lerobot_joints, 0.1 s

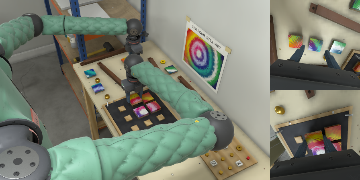R joints 75 8 -100 97 -107 80 5, 624 217 61, 0 0 -100, 100 -6 0, 53. L joints 48 58 -57 95 69 -87 27, 770 459 67, 0 0 -100, -7 -100 0, 68. Torso joints 782. Base. Camera 143 -590 1029, 37 61 -70, 85 -52 -1
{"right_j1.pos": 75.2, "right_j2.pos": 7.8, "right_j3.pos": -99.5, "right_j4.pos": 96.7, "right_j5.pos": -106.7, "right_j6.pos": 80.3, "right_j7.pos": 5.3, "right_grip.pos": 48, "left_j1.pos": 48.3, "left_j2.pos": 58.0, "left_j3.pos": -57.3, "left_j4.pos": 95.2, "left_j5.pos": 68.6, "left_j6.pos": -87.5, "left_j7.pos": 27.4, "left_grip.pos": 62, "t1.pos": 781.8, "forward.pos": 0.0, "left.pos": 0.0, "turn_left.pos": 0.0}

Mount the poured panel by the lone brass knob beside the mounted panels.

{"right_j1.pos": 75.1, "right_j2.pos": 7.7, "right_j3.pos": -99.6, "right_j4.pos": 96.6, "right_j5.pos": -106.9, "right_j6.pos": 80.2, "right_j7.pos": 5.4, "right_grip.pos": 39, "left_j1.pos": 48.1, "left_j2.pos": 58.0, "left_j3.pos": -57.3, "left_j4.pos": 95.1, "left_j5.pos": 68.5, "left_j6.pos": -87.3, "left_j7.pos": 27.5, "left_grip.pos": 62, "t1.pos": 781.9, "forward.pos": 0.0, "left.pos": 0.0, "turn_left.pos": 0.0}
